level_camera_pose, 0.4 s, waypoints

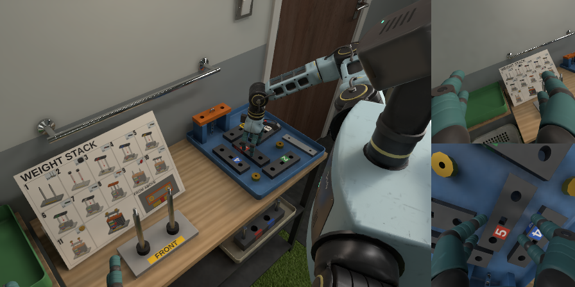R 162 814 928, 0 100 0, -41 0 -91, 65, tips 19 -31 131, 19 50 131, -19 31 131, -19 -50 131. L -194 454 209, -51 7 86, 83 32 47, 112, tips 19 66 131, 19 -66 131, -19 -66 131, -19 66 131. Base. Camera 871, 2 66 75, 100 -3 0
R541704482500600500459500409065t500500500i500500500m500500500r500500500 L452614302449507586583532547112t500500500i500500500m500500500r500500500 B500500500

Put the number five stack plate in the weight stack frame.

R541712482500600500459500409065 L451614302
